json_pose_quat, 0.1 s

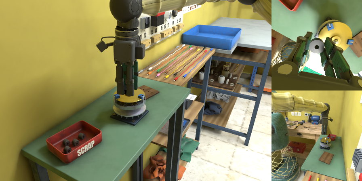R 727 -141 991, 1 1 -100, 12 -99 -1, 32. Camera 473 424 1294, 33 -83 -46, -93 -37 -1
{"arm": {"position": [0.727, -0.141, 0.991], "rotation": [0.004, -0.998, -0.061, -0.006], "gripper": 0.032}}

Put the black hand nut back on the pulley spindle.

{"arm": {"position": [0.742, -0.183, 0.990], "rotation": [0.001, -0.986, -0.165, -0.004], "gripper": 0.000}}
